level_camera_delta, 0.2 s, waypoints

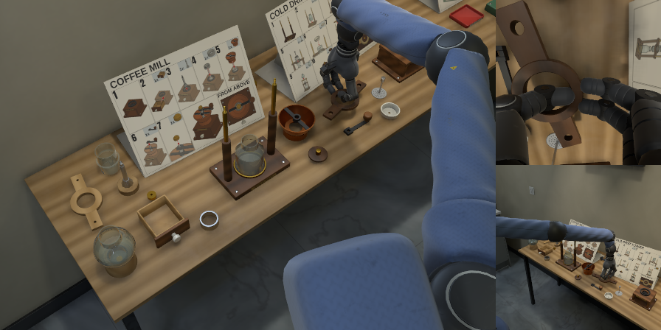R 283 1238 1193, 0 100 1, -49 -1 87, 5, tips 0 -16 157, 15 11 159, -15 11 159. Base. Camera 2059, 0 81 59, 100 0 0

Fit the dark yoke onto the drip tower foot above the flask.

R493457471499473500495t500514491i500487493m500487493
